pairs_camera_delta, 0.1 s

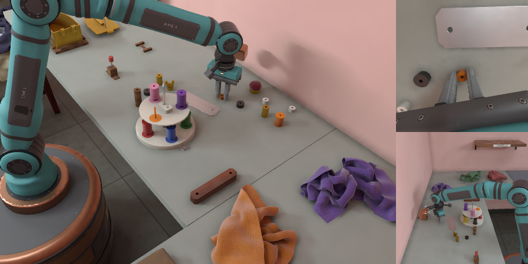R 86 -132 1308, -3 72 69, -90 -32 30, 19. Base. Camera 817, 3 -73 -69

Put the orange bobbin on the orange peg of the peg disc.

position x=+0 y=-6 z=-7 rotation rx=+0.0 ry=-0.1 rz=-0.1 grip=-19 | base forward=+0 left=+0 turn_left=+0.0
